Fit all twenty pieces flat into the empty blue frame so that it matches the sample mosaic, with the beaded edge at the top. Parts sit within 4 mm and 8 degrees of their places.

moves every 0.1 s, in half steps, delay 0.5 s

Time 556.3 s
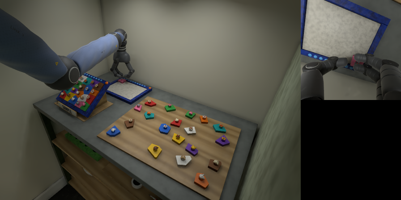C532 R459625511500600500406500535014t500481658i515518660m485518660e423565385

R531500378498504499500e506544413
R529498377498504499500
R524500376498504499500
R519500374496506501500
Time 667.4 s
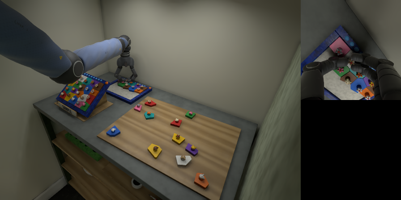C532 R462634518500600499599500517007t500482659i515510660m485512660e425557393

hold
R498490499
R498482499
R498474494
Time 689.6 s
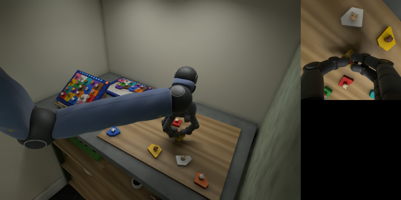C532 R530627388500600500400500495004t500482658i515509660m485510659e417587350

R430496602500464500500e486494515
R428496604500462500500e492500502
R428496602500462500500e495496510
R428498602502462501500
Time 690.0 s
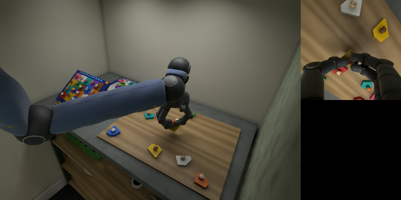C532 R522624399500600500402500481004t500482658i515509660m485510659e412586354

R428498604502462501500
R428496604502464501500
R430496602502464501500
R430496602502462501500
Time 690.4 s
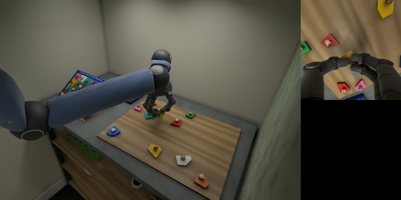C532 R506624425501600499412500452004t500482658i515509660m485510659e409585356

R430494602502462499500
R430496602502464499500
R428496604502464501500
R430496604501462502500
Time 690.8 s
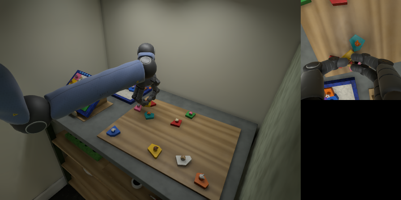C532 R491625447500600499429500430004t500482658i515509660m485510659e407582363

R430494604502462501500
R430494602502464501500
R428496602502464501500
R430494604502462501500
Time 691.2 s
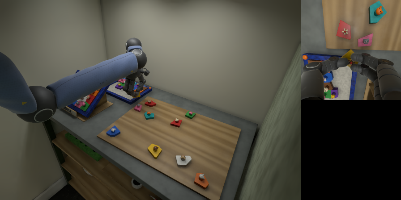C532 R476625470501600499451499413004t500482658i515509660m485510659e410577371

R434496596502464501500
R441496584503470503500
R453500566503476503500
R466500549503482503500
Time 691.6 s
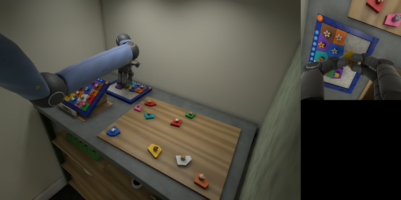C532 R463625490501600499474499403004t500482658i515509660m485510659e416568383

R479502529502488501500
R488498516504494501500
R493502506
R498508501
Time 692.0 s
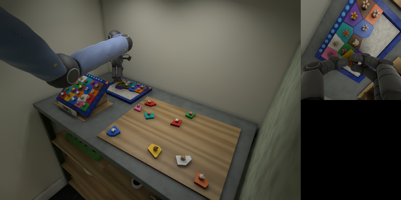C532 R448625512501600498501498400004t500482658i515509660m485510659e425556395

R499514498
R499512498
R498504499
R495500497
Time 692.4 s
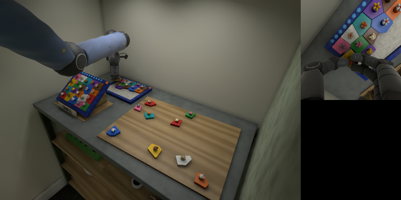C532 R446626516501600499507499400004t500482658i515509660m485510659e428552398

hold
hold
hold
hold
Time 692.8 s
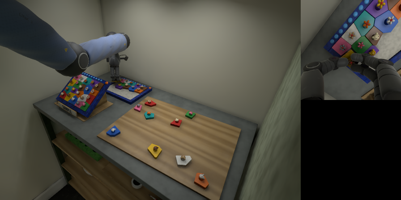C532 R446630517500600500507500400004t500482658i515509660m485510659e430552397

hold
hold
R497494497
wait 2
R497496497
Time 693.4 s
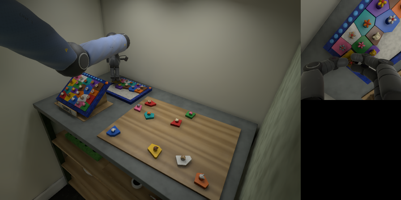C532 R446630517500600500507500400004t500482658i515509660m485510659e430552397

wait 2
R497498497500502500500
R499500496500504500500
R499502496
R499504496
R497506497
R498504499
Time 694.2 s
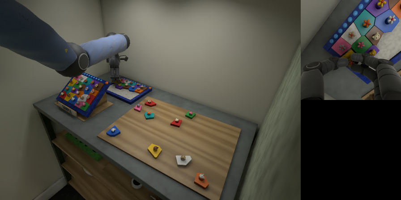C532 R446630516500600500506500400004t500482658i515509660m485510659e430552397

R499504498
R501502498
R499502498
R498500501
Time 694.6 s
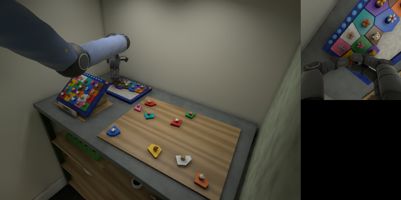C532 R446631516500600500505500400004t500482658i515509660m485510659e431552396

R498500499
hold
hold
R498496499
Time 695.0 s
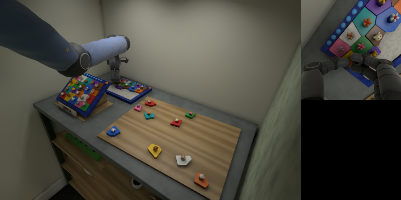C532 R446633516500600500505500400004t500482658i515509660m485510659e432552396

hold
hold
hold
Ri500499500m500499500
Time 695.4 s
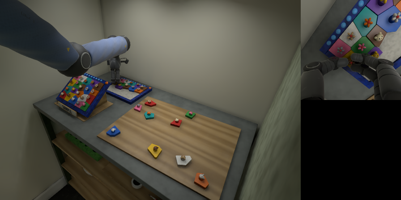C532 R446634517500600500505500400004t500482658i515509660m485510659e432552396

R497494497t500501500i500499500m500499500
Rt500498500i500502500m500502500
Rt500497500i500503500m500503500
Rt500496500i500504500m500504500
hold
Rt500501500i500505500m500504500
Ri500505500
R498494499
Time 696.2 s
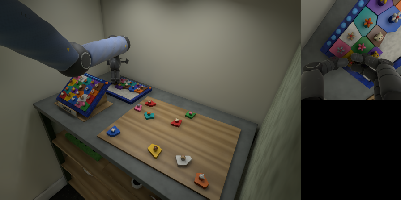C532 R446634516500600500505500400008t500481658i515510660m485512660e432552396

Rt500501500
R498490499m500501500
R497484497t500501500
R498474494
